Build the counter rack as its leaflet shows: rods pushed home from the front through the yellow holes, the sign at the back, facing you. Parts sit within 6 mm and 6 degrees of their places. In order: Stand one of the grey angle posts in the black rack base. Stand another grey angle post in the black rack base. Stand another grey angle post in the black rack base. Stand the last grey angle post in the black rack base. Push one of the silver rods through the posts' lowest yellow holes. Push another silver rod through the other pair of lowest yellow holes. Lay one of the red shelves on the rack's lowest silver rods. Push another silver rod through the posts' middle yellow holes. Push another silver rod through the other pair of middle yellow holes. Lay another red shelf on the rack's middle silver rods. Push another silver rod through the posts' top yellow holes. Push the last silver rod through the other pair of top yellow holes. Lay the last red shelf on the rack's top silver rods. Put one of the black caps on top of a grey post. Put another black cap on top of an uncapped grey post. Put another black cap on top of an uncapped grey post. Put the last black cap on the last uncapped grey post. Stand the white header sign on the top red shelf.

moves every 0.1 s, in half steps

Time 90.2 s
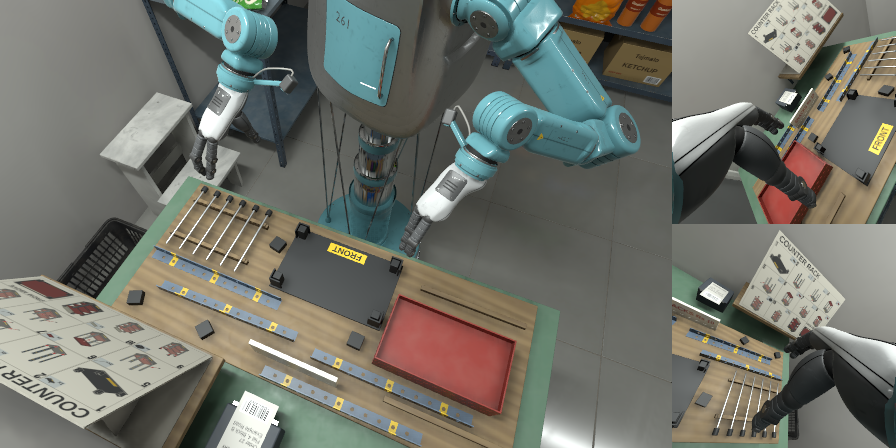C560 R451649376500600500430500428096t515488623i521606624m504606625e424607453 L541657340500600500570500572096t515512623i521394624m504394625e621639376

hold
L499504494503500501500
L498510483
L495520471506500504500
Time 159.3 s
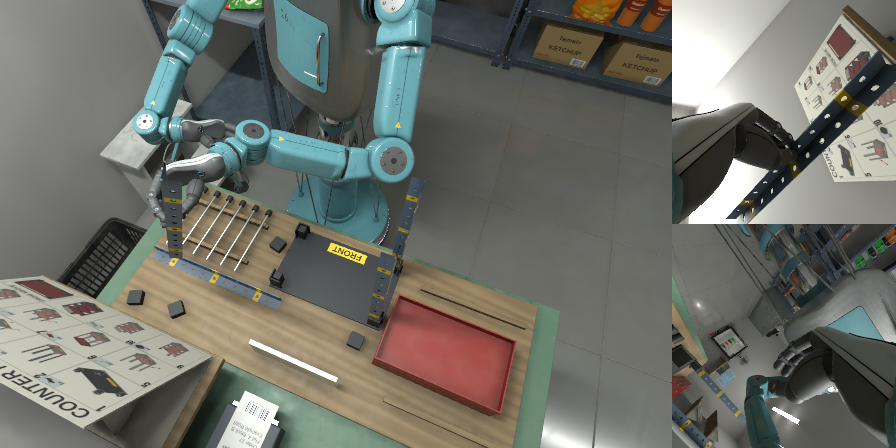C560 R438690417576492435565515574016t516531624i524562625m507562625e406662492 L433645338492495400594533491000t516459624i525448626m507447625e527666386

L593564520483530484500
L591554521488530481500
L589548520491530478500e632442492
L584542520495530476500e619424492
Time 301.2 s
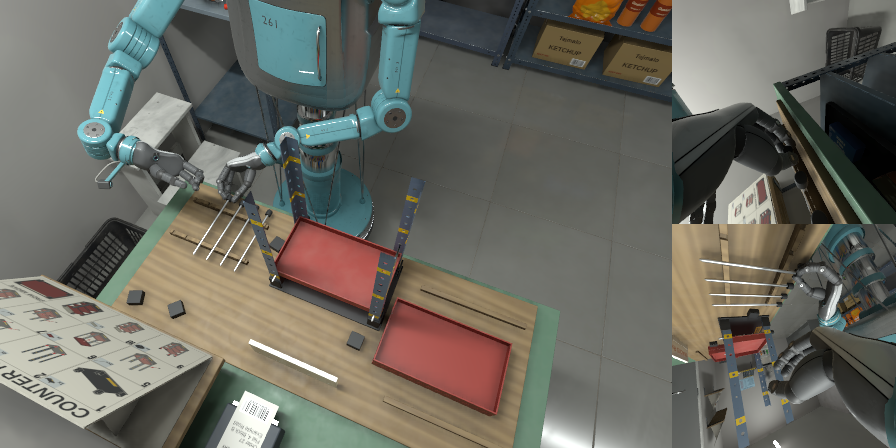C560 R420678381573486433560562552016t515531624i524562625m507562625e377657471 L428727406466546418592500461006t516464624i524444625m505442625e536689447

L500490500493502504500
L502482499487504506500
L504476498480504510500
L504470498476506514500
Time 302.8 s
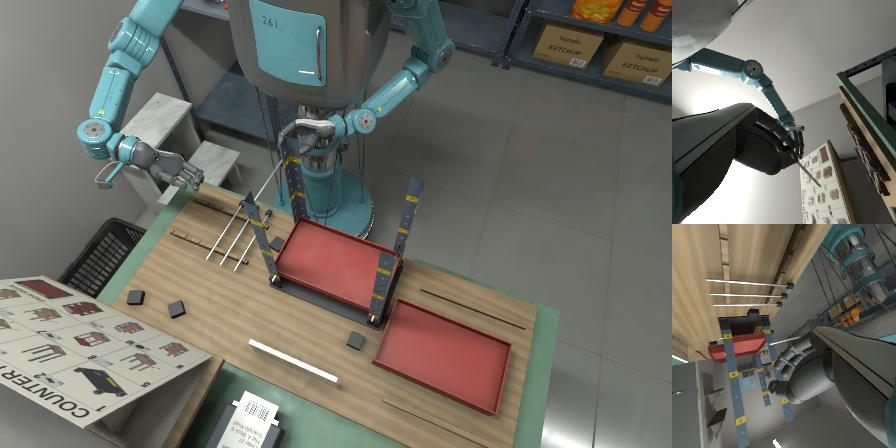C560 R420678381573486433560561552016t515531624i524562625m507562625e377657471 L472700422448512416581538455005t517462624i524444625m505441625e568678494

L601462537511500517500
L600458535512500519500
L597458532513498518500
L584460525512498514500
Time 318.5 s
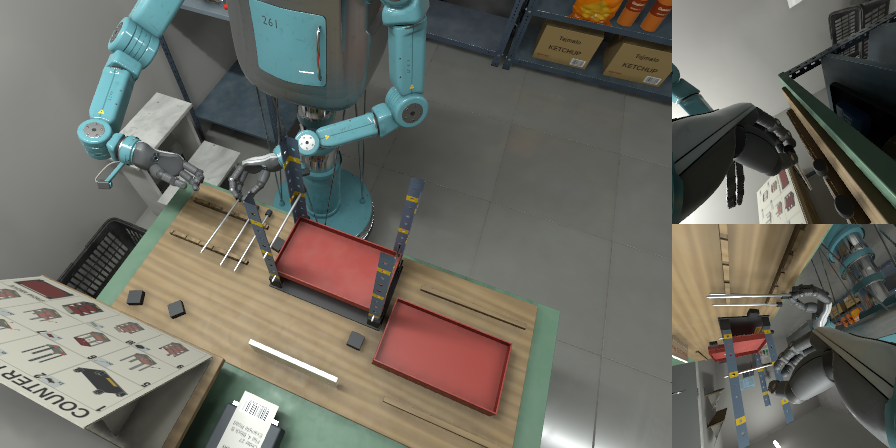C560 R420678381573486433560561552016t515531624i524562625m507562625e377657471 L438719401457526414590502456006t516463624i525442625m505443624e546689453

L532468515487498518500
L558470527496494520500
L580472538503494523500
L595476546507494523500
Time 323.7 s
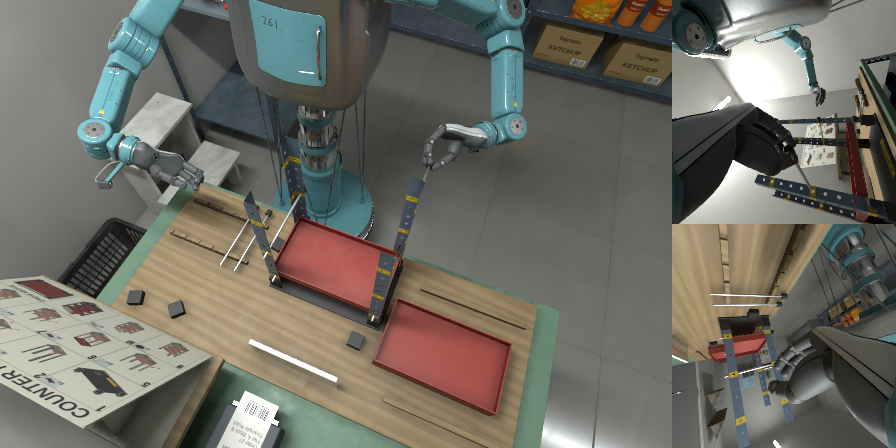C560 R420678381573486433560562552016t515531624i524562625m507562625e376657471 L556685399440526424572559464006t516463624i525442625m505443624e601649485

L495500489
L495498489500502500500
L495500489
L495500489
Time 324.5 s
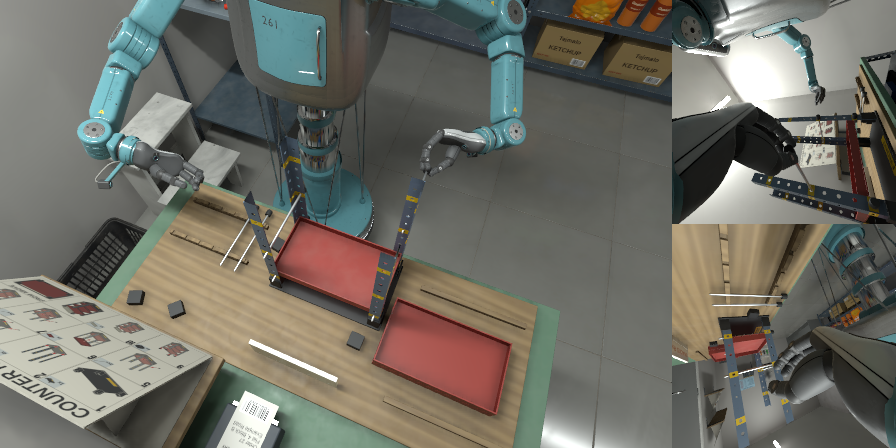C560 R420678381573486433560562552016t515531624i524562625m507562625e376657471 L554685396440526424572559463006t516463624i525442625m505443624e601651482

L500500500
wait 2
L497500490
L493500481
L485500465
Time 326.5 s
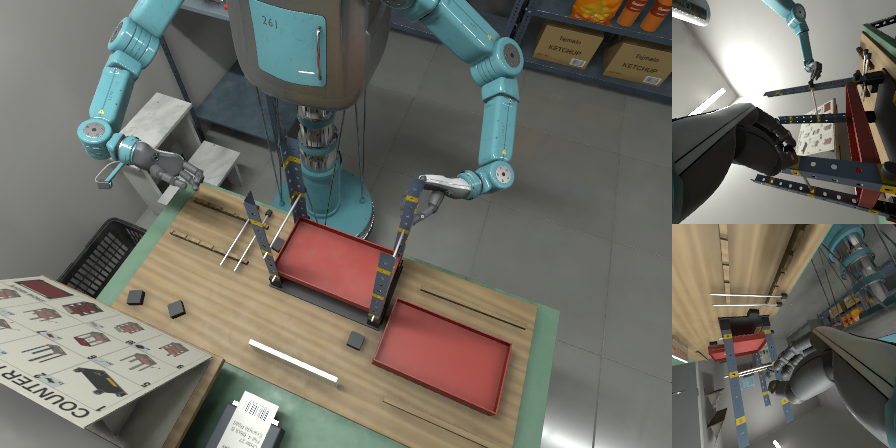C560 R420678381573486433560562552016t515531624i524562625m507562625e376657471 L540685363440526424572559464006t516463624i525442625m505443624e596659453

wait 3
L499500498
hold
L500500496
L499500494
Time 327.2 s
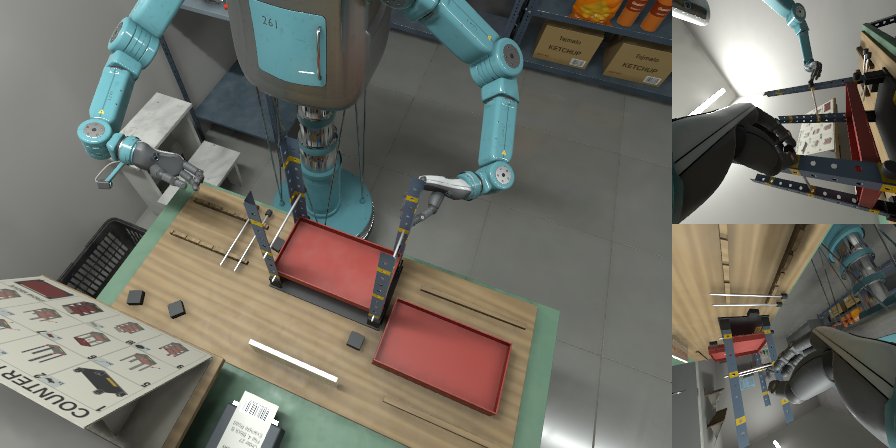C560 R420678381573486433560562552016t515531624i524562625m507562625e376657471 L540685362440526424572559464006t516463624i525442625m505443624e595659453

L496500491
L496500491
L495500489
L496502491495496503500
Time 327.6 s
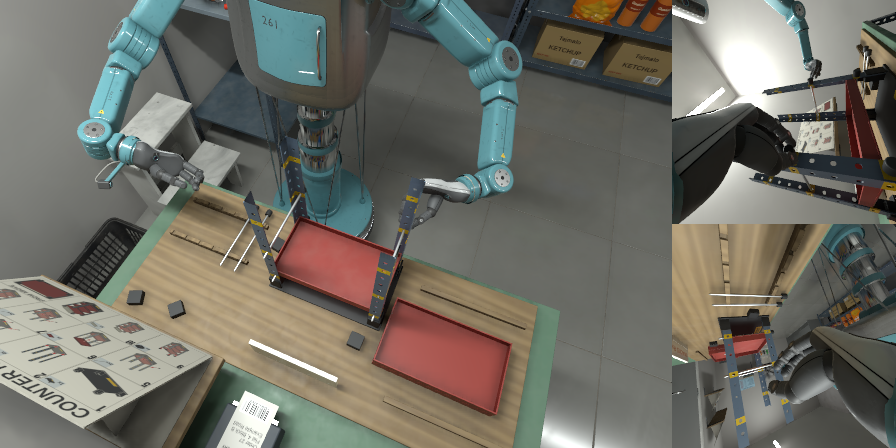C560 R420678381573486433560562552016t515531624i524562625m507562625e376657471 L539686360441526424572559464006t516463624i525442625m505443624e595660451

L495502494489490505500
L495502494487486506500
L495502494485484505500
L495504494485484505500
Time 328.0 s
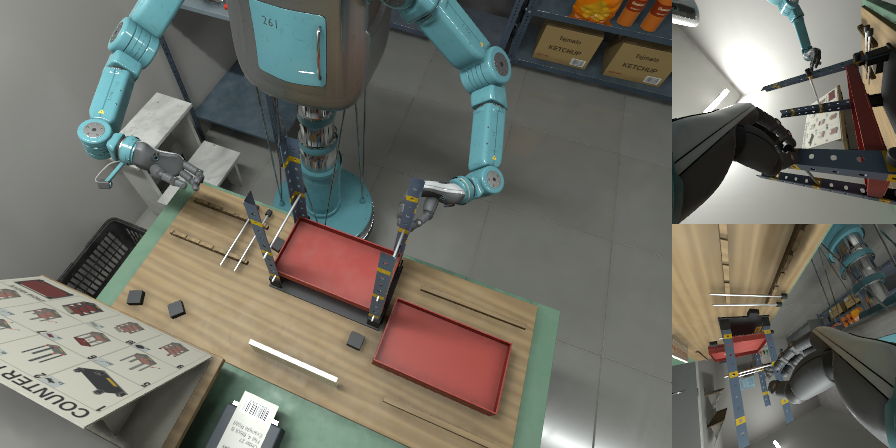C560 R420678381573486433560562552016t515531624i524562625m507562625e376657471 L538686359448515416573558465005t516463624i525442625m505443625e591665454

L495504494487486506500
L496502497491492504500
L499500498496496502500
hold
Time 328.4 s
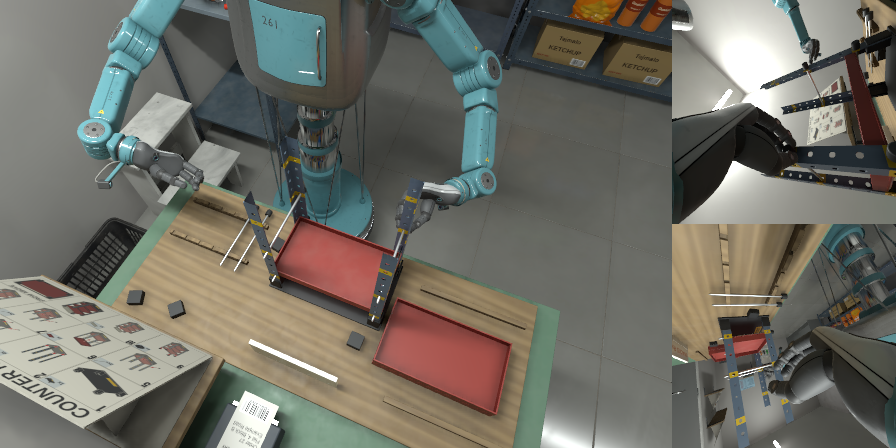C560 R420678381573486433560562552016t515531624i524562625m507562625e376657471 L538686358452510413574558466005t517462623i525442625m505443625e588669455

hold
hold
R490504498499502503500 Lt501489496i498507498m500504498
R479508497499502507500 Lt500501500i500501500m500501500
R459514494501504515500 Li500499500m500499500
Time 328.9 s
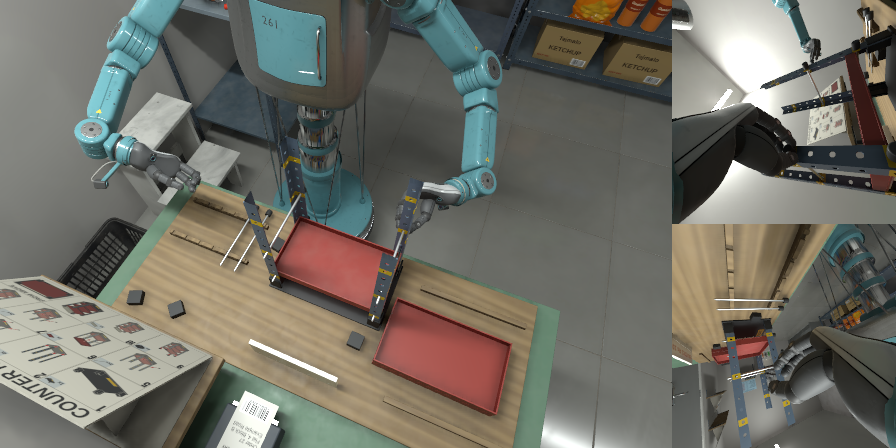C560 R417679380572488432558564551016t515531624i524562625m507562625e376656471 L538686358452510413574558466007t517464624i525442626m505442625e588669455

R442520491504508521500 Lt500501500i500499500m500498500
R421526486506512526500 Lt500501500i500498500m500497500
R413530483510516529500 Lt500502500i500498500m500497500
R421526481511516526500 Lt499509500i499491499m500490500
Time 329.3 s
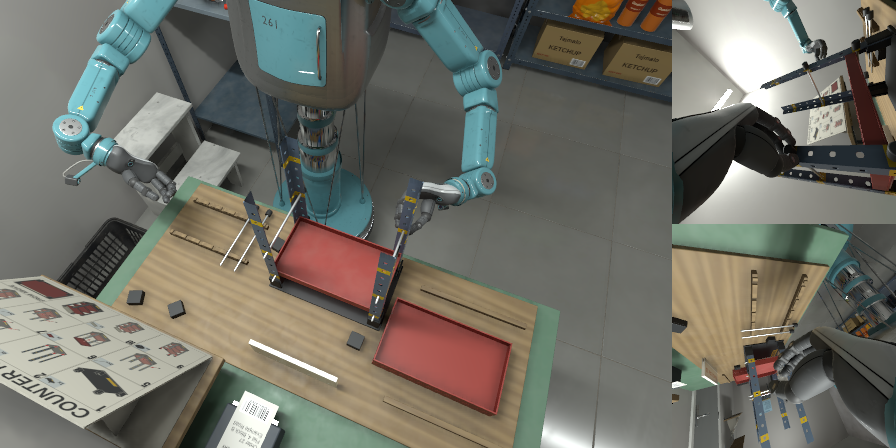C560 R400686377567505426550571549016t515531624i524562625m507562625e373651469 L538686358452510413574558466012t516466624i525439626m505439625e588669456

R436522483513514521500 L501500502t499510500m501491500
R456516488509510513500 L504500509t499507500
R474510493506508508500 L509500518i499498500m501499500
R487504497 L514498533
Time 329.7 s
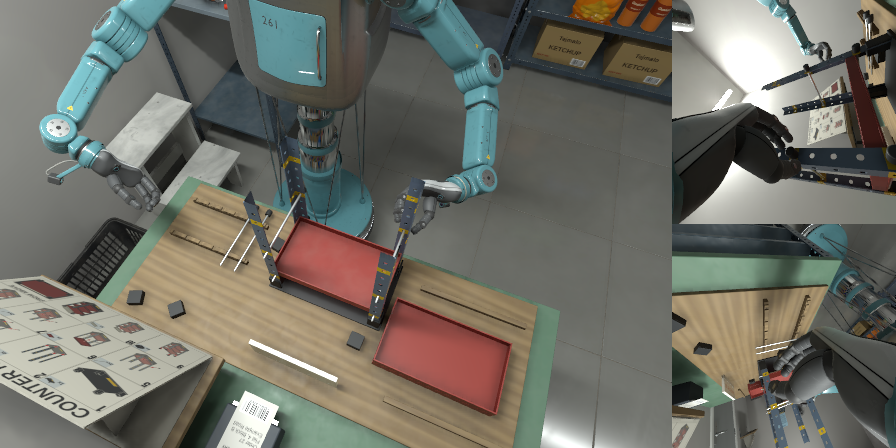C560 R392689374561515422547573550016t515531624i524562625m507562625e374647466 L539686360452510413574558466028t515474624i524431625m506431625e589669457

L518498540
R500500500 L518500536
L513500525
L506498513
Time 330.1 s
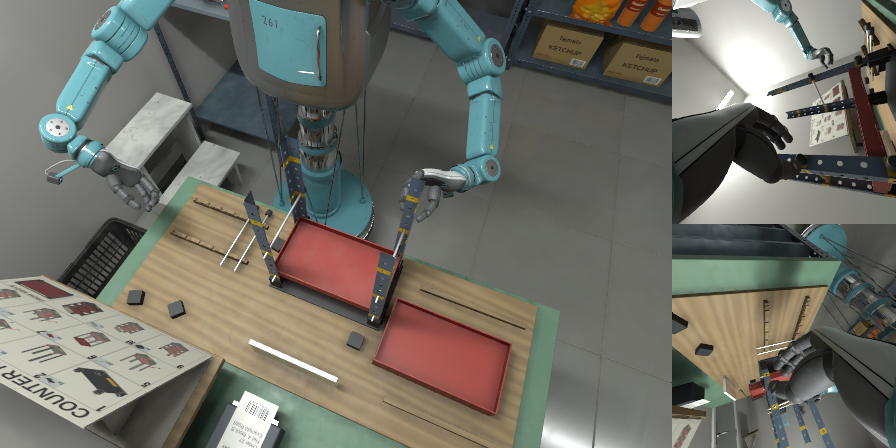C560 R391689374560515422547573550016t515531624i524562625m507562625e374647466 L542686367452510413574558466028t515474624i524431625m506432625e591667464

hold
L500500500
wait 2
B501503500
B503512500
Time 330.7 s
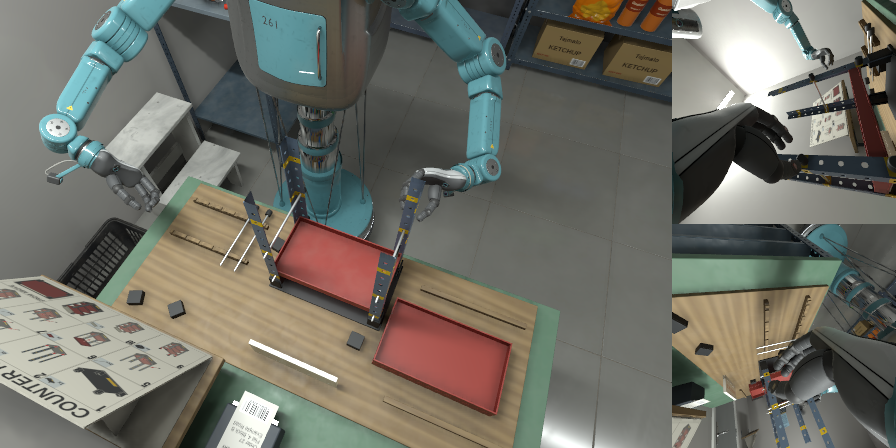C560 R392689374560515422547573550016t515531624i524562625m507562625e374647466 L543685367452510413574558466028t515474624i524431625m506432625e591667464

B506524500
B509536500
B512546500
B514554499
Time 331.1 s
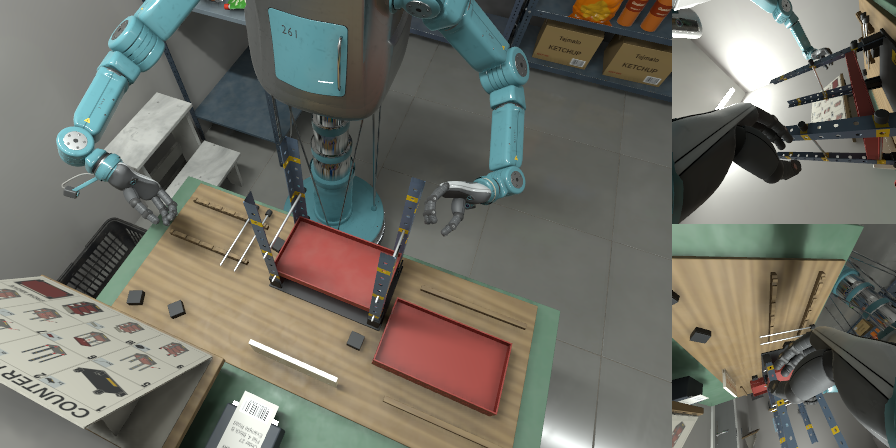C560 R406689363560515422547573550016t515531624i524562625m507562625e386647457 L557685356452510413574558466028t515474624i524431625m506432625e603667455

B515558499
B516560500
B516559500
B514554499
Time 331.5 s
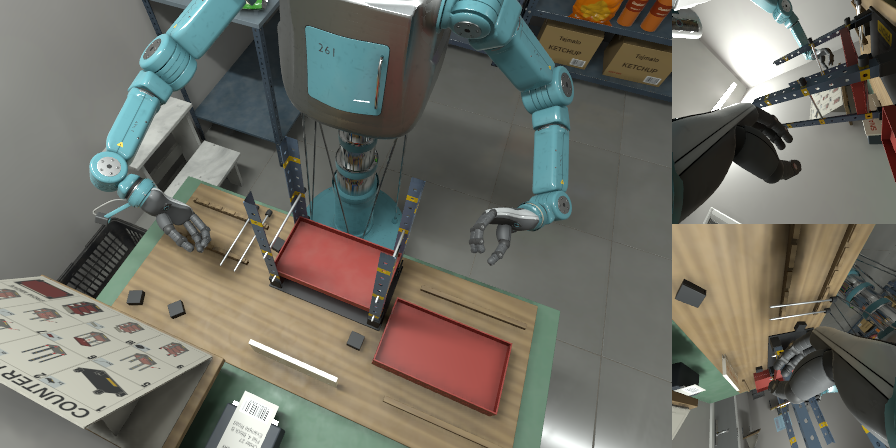C560 R428689346560515422547573550016t515531624i524562625m507562625e408647440 L579686339452510413574559466028t515474624i524431625m506432625e625667438

B512547499
B510539500
R496500502 B507528500
B504516500
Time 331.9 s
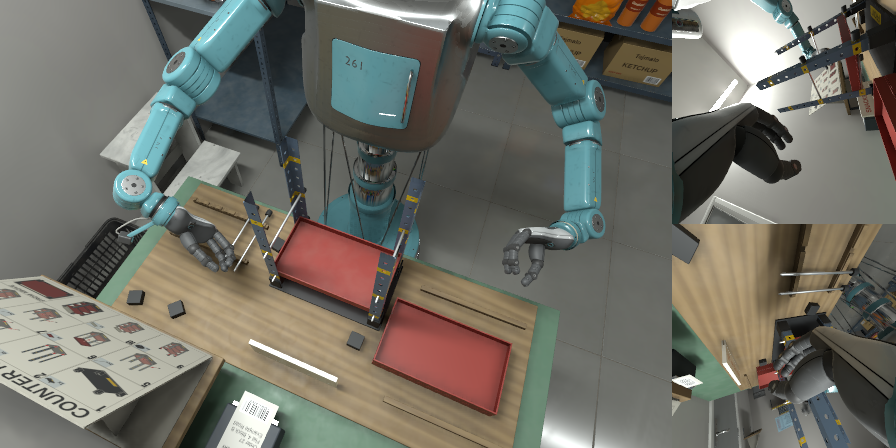C560 R441689336560515421547573550016t515531624i524562625m507562625e422647429 L592686329452510413573559466028t515474624i524431625m506432625e640667427

R496500502500500500500
hold
hold
R500500500
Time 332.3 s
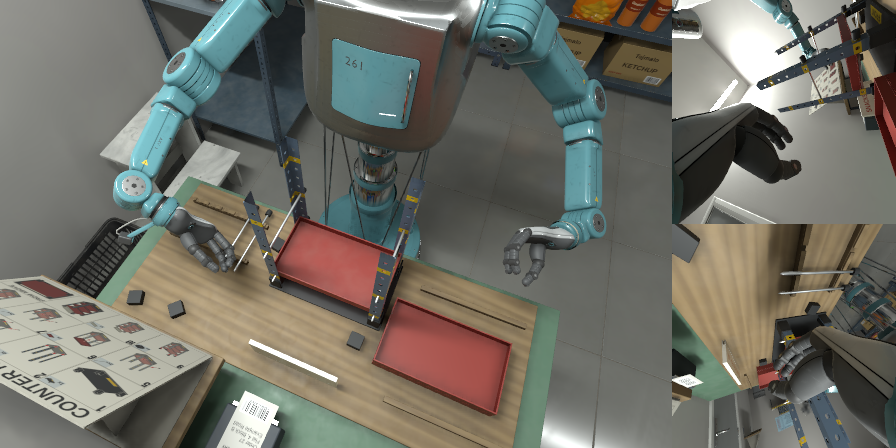C560 R440689337560515421547573550016t515531624i524562625m507562625e423647428 L591685329452510413574558466028t515474624i524431625m506432625e640667426

hold
hold
hold
hold
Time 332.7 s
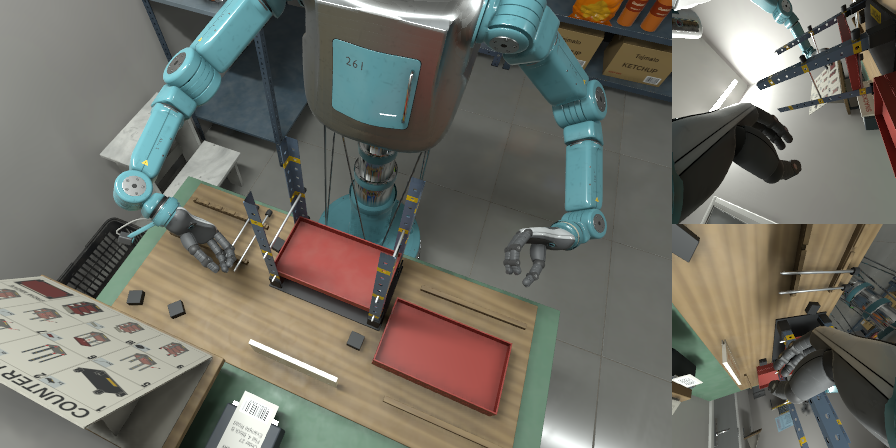C560 R440689337560515421547573550016t515531624i524562625m507562625e423647428 L592685329452510413574558466028t515474624i524431625m506432625e640667426

hold
L493502495501498497500t500497500i500503500m500504500
L481504489501496493500t500496500i500504500
L464510482500494487500m500504500
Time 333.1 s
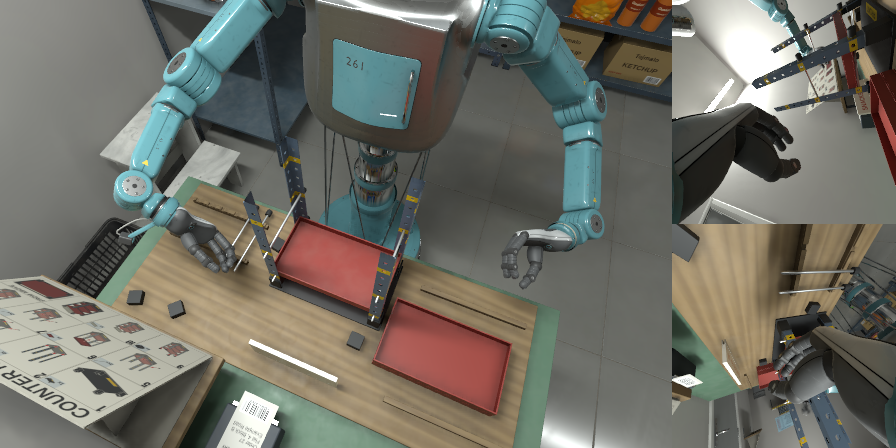C560 R441689337560515421547573550016t515531624i524562625m507562625e423647428 L590686328453511412575557467023t515472624i524434625m506435625e640667426

L447514475501492479500t500497500i500504500m500503500
L433518469502488472500t500499500i499500500m500501500
L423522467502486468500t501491498i499504499m500504499
L419524469502486463500t500501500i500499500m500499500
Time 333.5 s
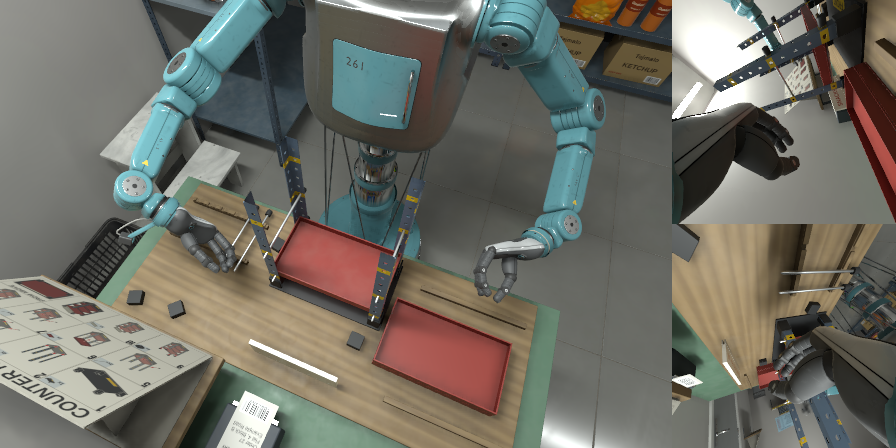C560 R441689337560515421547573550016t515531624i524562625m507562625e423647428 L575691321465521409589539475014t516467623i523437625m506438625e639668422

L422524474501488462500t500493498i500504499m500503499
L428522480499490462500t499503501i501499501m500499501
L432524485497490463500t500498500i500501500m500502500
L437524491496492462500t501490497i499504499m500506498
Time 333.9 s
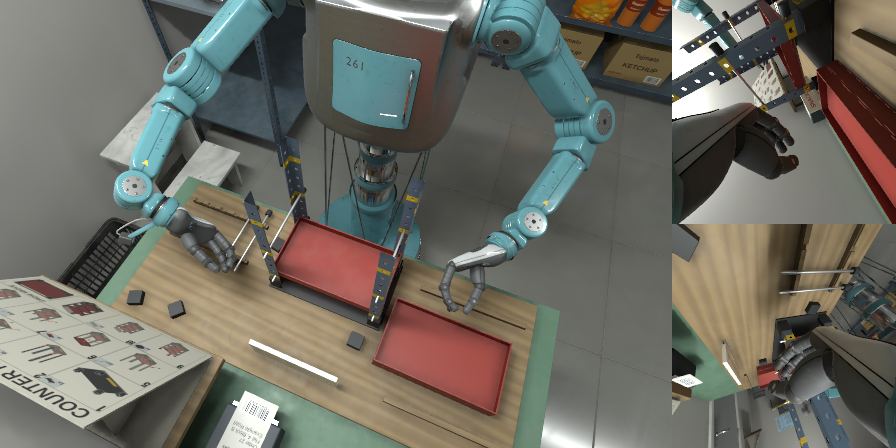C560 R441689337560515421547573550016t515531624i524562625m507562625e423647428 L560696316480528406598514483013t515466623i523438625m506439625e638666411

L445524496496496462500t500500501i500501500m500501500
L456524502496502462500t499505502i501499501m500497501
L464522505496506462500
L473522505496508462500
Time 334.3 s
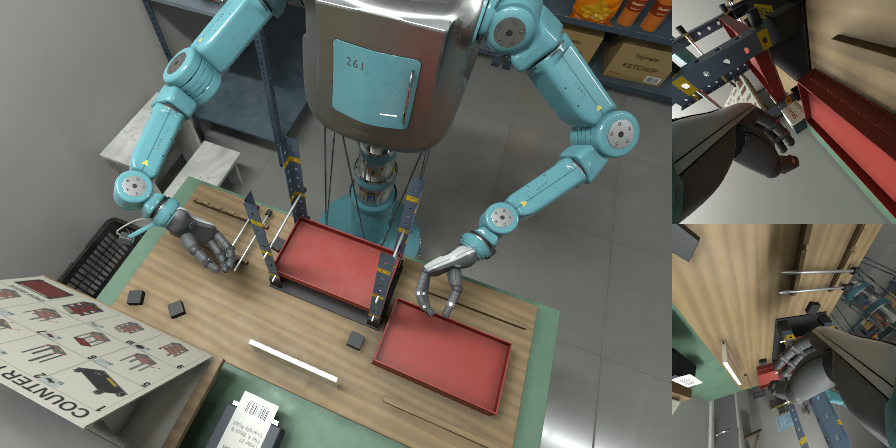C560 R441689337560515421547573550016t515531624i524562625m507562625e423647428 L551701316487529405597485482015t515468625i524438625m506438625e638657394

L479522506499512462500
L483520506502516463500
L487516506502518463500
L491514504503518465500
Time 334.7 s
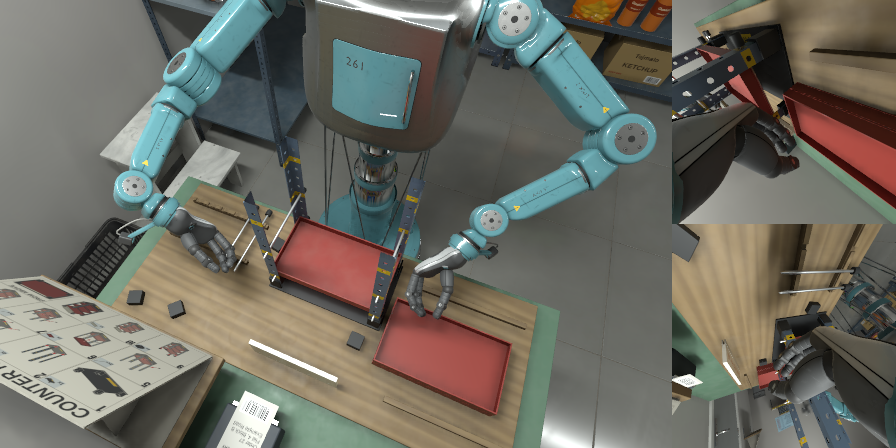C560 R441689337560515421547573550016t515531624i524562625m507562625e423647428 L548705317484532407587460472016t515469625i524438626m506438625e635647382

L492514502505518466500
L494512501505520466500
L496508502505522466500
L501506502505522466500
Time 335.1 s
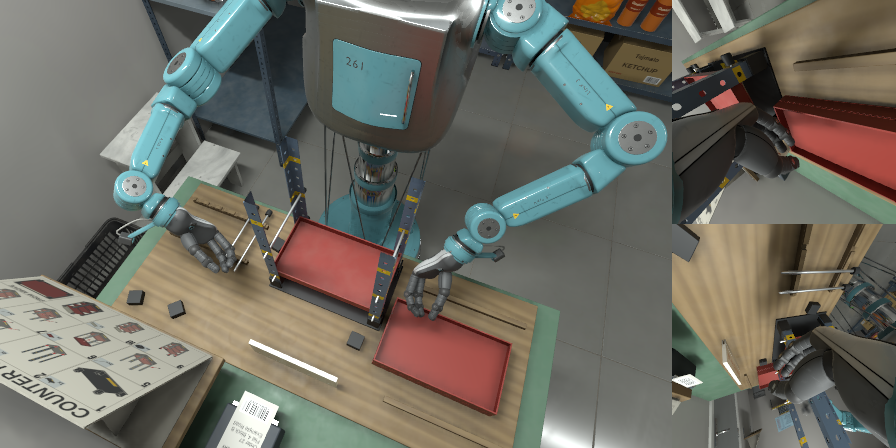C560 R441689337560515421547573550016t515531624i524562625m507562625e423647428 L547707318480540410570442458016t515469625i524438626m506438625e631638373

L503504501506520468500
L504504500507520470500
L506502499509522469500
L511500499509522469500
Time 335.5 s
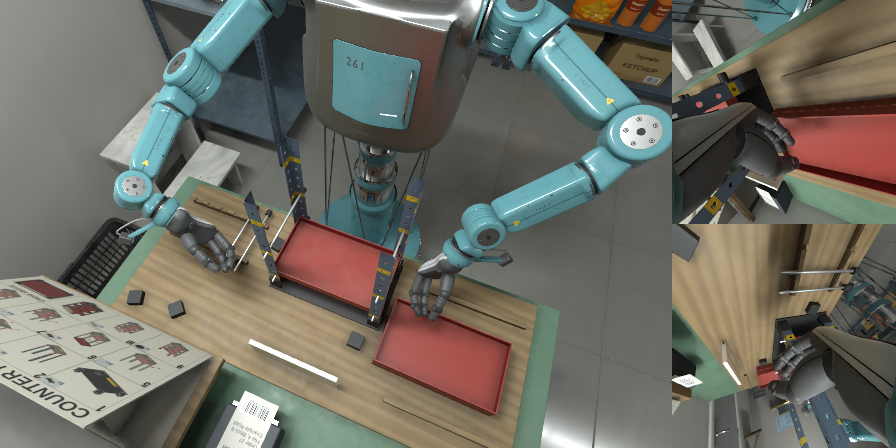C560 R441689337560515421547573550016t515531624i524562625m507562625e423647428 L548708318477549416548431446016t515469625i524438626m506438625e626629366

L513500498511522468500
L515500499511522468500
L515498499513522469500e477478485
L517500498514522470500e478484487
